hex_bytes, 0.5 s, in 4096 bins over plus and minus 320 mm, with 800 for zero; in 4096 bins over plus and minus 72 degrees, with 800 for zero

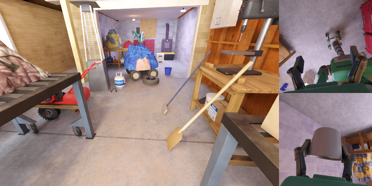R -360 49 8378, -59 77 -25, 38 -1 -93, 80. L -396 -127 7982, 0 100 0, 31 0 95, 116. Base. Camera 1344, -1 43 90, 100 2 0

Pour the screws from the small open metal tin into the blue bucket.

7FF8038008008008006477FF7FD800800800800000734C18A14
